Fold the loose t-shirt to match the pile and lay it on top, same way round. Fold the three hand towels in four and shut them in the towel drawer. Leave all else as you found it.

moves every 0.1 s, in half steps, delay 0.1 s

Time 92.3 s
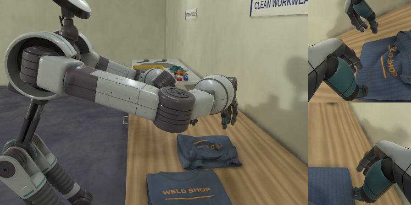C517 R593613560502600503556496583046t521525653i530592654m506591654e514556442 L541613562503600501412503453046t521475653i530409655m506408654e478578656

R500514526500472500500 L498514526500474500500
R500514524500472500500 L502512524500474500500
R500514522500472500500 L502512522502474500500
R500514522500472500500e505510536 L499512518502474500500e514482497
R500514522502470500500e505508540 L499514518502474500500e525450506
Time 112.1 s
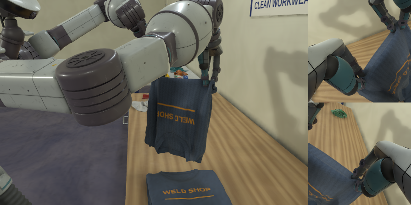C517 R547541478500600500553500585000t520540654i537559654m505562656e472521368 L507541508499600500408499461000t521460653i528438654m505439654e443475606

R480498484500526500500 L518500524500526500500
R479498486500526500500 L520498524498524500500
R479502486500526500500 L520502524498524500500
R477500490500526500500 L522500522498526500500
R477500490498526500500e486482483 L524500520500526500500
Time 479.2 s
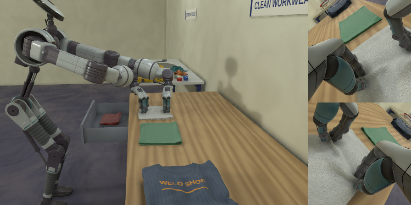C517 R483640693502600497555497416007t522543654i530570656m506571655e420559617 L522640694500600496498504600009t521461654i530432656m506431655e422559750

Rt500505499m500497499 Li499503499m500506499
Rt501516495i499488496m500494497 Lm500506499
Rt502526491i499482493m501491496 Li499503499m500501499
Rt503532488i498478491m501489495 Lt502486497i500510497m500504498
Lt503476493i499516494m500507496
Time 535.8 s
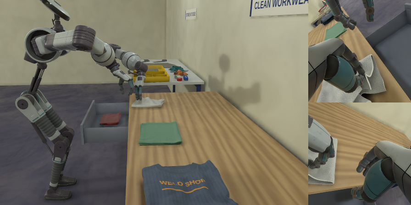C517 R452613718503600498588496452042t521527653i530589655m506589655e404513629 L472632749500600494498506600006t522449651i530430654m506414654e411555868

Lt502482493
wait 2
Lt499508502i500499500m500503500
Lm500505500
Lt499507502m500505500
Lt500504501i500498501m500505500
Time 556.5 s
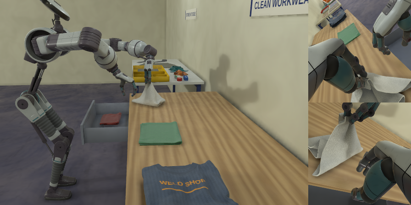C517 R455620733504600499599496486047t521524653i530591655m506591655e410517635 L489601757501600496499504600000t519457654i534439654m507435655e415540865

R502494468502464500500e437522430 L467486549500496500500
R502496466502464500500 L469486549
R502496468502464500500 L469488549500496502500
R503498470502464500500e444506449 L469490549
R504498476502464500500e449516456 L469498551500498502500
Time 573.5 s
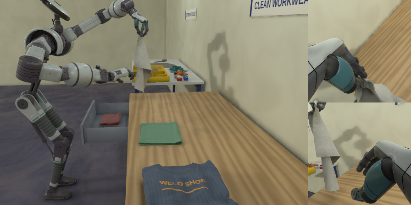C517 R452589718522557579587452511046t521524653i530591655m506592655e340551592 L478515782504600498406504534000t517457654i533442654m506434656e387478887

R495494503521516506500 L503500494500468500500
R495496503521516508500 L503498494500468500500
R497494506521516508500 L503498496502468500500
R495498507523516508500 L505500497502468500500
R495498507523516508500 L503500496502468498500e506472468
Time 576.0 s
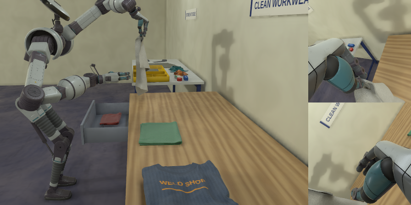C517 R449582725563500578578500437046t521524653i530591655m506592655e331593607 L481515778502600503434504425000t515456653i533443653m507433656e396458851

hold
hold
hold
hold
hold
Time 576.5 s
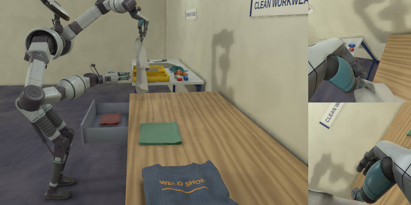C517 R449582725563500577577500437046t521524653i530591655m506592655e331594607 L481515778502600503434504425000t515456653i533443653m507433656e397458850

hold
hold
hold
hold
hold
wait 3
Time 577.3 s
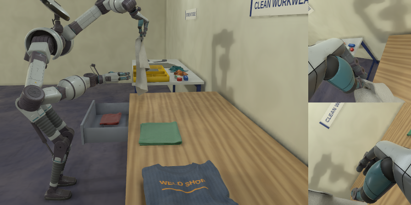C517 R449582724563500577577500437046t521524653i530591655m506592655e331593607 L482515778502600503434504425000t515456653i533443653m507433656e397458850

hold
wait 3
R505496509t500502500i500496500m500497500
R509492520500504500500t500506500i500493500m500493500
R514486533500506500500t500509500m500490500
R517480542500506500500t500506500i500493500m500494500
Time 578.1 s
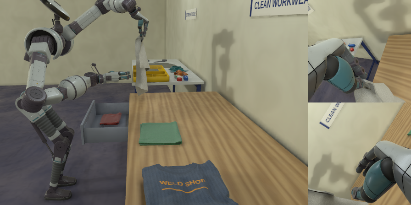C517 R450581727565500576576500435038t521528653i530586655m506587655e333596609 L481515778502600503434504425000t515456653i533443653m507433656e396458850

R520478548500506500500t500504500m500495500 L500500502498500500500
R520478550500508500500t500504500
R519478552500508500500t500503499i500497499m500498499
R519478552500508500500t501508498i499494498m500497499
R520478550500508500500t500501500i499500500m500500499
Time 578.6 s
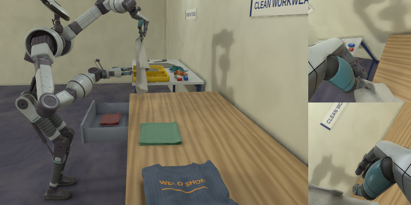C517 R455575739569500572572500431024t521535653i530579655m506580654e345609623 L481515778503600503434504425000t515456653i533443653m507433656e396458851

R520478548500508500500m500501501
R524482549500506500500i500503501m500501501
R528486548500504500500
R533494542
R536496537
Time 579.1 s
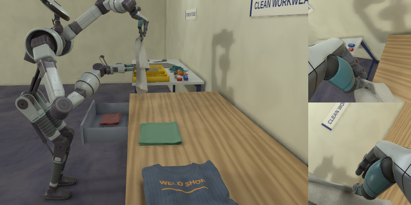C517 R462571752573500568568500427023t521536653i529580655m506580655e358620641 L481515778503600503434504425000t515456653i533443653m507433656e396458851

R532500528
R520500522
R510500510
hold
R500500500
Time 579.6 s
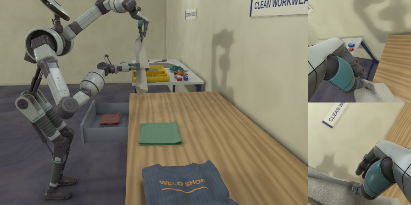C517 R468571757573500568568500427023t521536653i529580655m506580655e365622649 L481515778503600503434504425000t515456653i533443653m507433656e396458851

hold
hold
R507500505
R514500513
R519500518
R521500520
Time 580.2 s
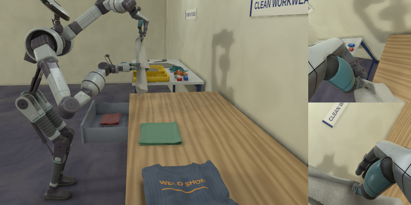C517 R470571759573500568568500427023t521536653i529580655m506580655e366622651 L481515778503600503434504425000t515456653i533443653m507433656e396458851

R522500522
R522500522
R521500520
R516500515
R509500508
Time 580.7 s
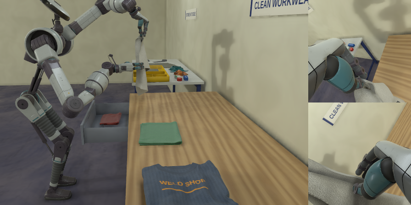C517 R476571764573500568568500427023t521536653i529580655m506580655e371623657 L481515778503600503434504425000t515456653i533443653m507433656e396458851

hold
R500500500
hold
hold
hold
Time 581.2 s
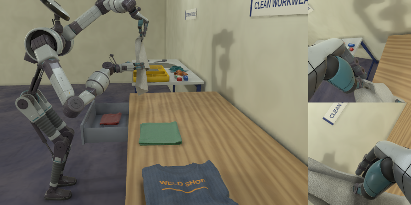C517 R476571765573500568568500427023t521536653i529580655m506580655e372623658 L481515778503600503434504425000t515456653i533443653m507433656e396458851

Rt500503500i500496500m500496500
Rt500505500i500494500m500494500
Ri500494499m500494499
Rt500504500i500494499m500494499
Rt500504500i500495500m500494500
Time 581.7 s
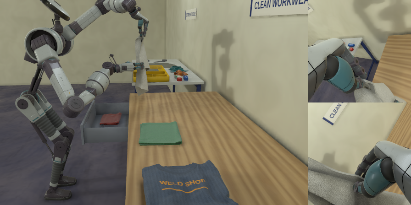C517 R476571765573500568568500427013t522541653i529574654m506574654e372623658 L481515778503600503434504425000t515456653i533443653m507433656e396458851

Rt500504500
Rt500504500i500496500m500495500
Rt500504500i500495500m500495500
Rt500504500i500495500m500495500
Rt500505500i500494500m500495500
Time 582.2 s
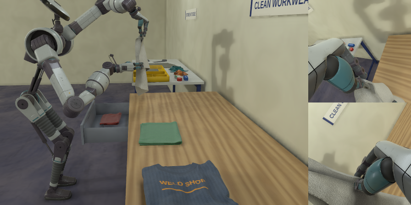C517 R476571765573500568568500427001t522545654i529568655m506566655e372623658 L481515778503600503434504425000t515456653i533443653m507433656e396458851

Rt500507500i500493499m500495500
Rt500506498i500495498m500497499
Rt501518494i500487495m501493497
Rt503529490i499481493m501490495
Rt503534488i499480492m501489495
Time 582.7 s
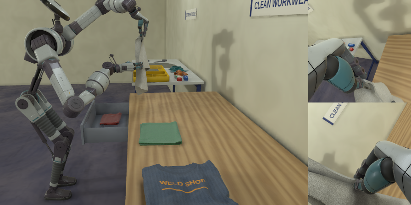C517 R476571765573500568568500427000t521544655i530562655m506562655e372623658 L481515778503600503434504425000t515456653i533443653m507433656e396458851

Rm501490495
hold
hold
hold
hold
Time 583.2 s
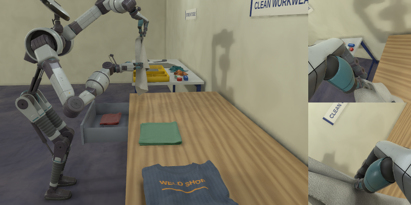C517 R476571765573500568568500427000t520545655i527563655m506562655e372623658 L481515778503600503434504425000t515456653i533443653m507433656e396458851

hold
hold
hold
hold
hold
R502496490498496502500
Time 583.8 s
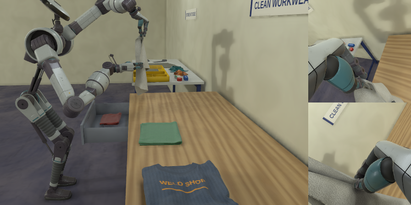C517 R476571765573500568568500427000t520545655i527563655m506562655e372623658 L481515778503600503434504425000t515456653i533443653m507433656e396458851

R504494478496492501500
R506490467495490503500
R504488464495488505500
R504486464495486505500e507446426
R503488470495484503500e527406403
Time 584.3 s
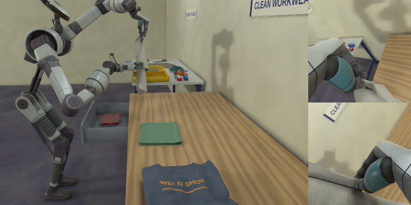C517 R477569760568503573573500432000t520545655i527563655m506562655e372617649 L481515778503600502434504425000t515456653i533443653m507433656e396458851

R502488490496486501500e552372402
R499486504496488501500e565356418
R499494504495492503500e561356434
R503502484e544358437
R506502465497498504500e525370441
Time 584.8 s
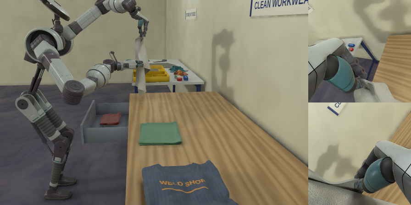C517 R477567758561507579580499439000t520545655i527563655m506562655e383588628 L481515778502600503434504425000t515456653i533443653m507433656e396458851

R506502468497500504500e511416461
hold
R500500500
hold
hold
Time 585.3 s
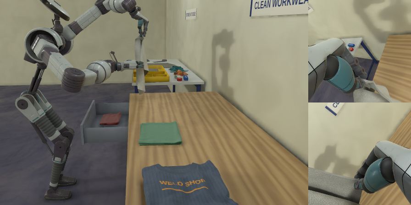C517 R478567752560508579580500439000t520545655i527563655m506562655e387570620 L481515778503600503434504425000t515456653i533443653m507433656e396458851

hold
hold
R500498502
hold
R500500502
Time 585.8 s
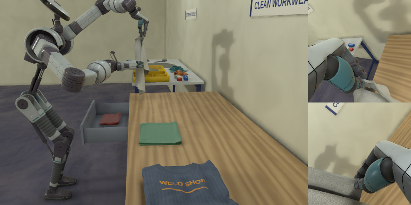C517 R478567752560509579580500439000t520545655i527563655m506562655e387570621 L481515778503600503434504425000t515456653i533443653m507433656e396458851

hold
hold
hold
hold
hold
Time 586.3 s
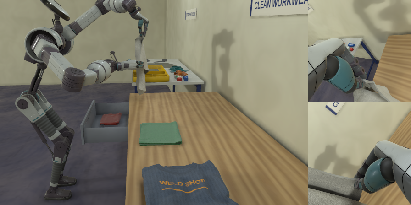C517 R478567753560509579580500440000t520545655i527563655m506562655e387570621 L481515778503600502434504425000t515456653i533443653m507433656e396458851

hold
hold
hold
hold
hold
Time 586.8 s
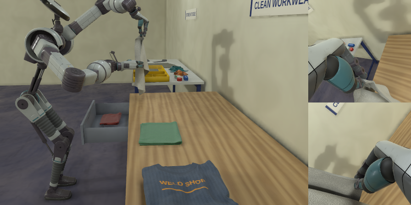C517 R478567753560509579580500440000t520545655i527563655m506562655e387570621 L481515778503600502434504425000t515456653i533443653m507433656e396458851

hold
hold
hold
hold
hold
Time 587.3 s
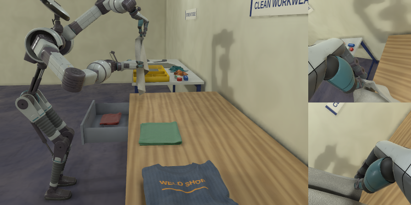C517 R478567753560509579580500440000t520545655i527563655m506562655e387570621 L481515778503600502434504425000t515456653i533443653m507433656e396458851

hold
hold
hold
hold
hold
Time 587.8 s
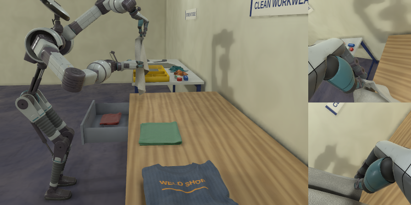C517 R478567753560509579580500440000t520545655i527563655m506562655e387570621 L481515778503600502434504425000t515456653i533443653m507433656e396458851

hold
hold
hold
hold
hold
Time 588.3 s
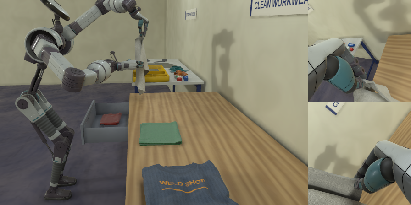C517 R478567753560509579580500440000t520545655i527563655m506562655e387570621 L481515778503600502434504425000t515456653i533443653m507433656e396458851

hold
hold
hold
hold
hold
